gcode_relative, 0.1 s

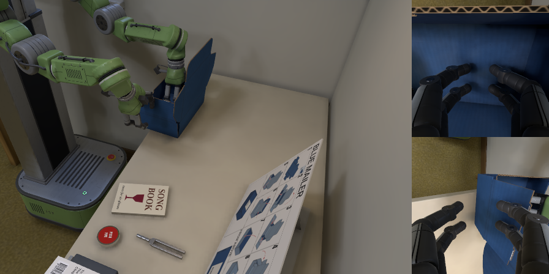R 510 -171 111, 6 50 -86, -4 86 50, 50, tips 19 -33 147, 18 33 147, -18 33 147, -18 -33 147. L 549 43 22, 9 -12 -99, 10 99 -11, 27, tips 19 21 146, 18 -22 146, -18 -22 146, -18 22 147. Base. Camera 922 -951 802, -18 72 -67, 95 30 6

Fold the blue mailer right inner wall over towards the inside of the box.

T1 G91 G1 X0.2 Y11.7 Z-1.9 A-2.2 B0.5 C-0.7 S50.3
T2 G91 G1 X0.0 Y0.0 Z0.0 A0.0 B0.0 C0.0 S35.9
T2 M100 (thumb) 0.0 1.2 0.1
